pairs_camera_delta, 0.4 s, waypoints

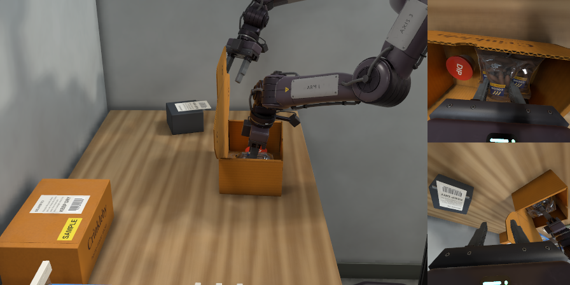R 56 -208 1670, -39 92 -7, 74 26 -62, 52. L 106 46 1467, -17 83 54, -11 53 -84, 40. Base. Camera 1501, -2 -91 -42

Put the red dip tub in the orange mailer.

R: position x=+1 y=+0 z=+0 | L: position x=+1 y=+0 z=+0 grip=+30 | base forward=+0 left=+0 turn_left=+0.0
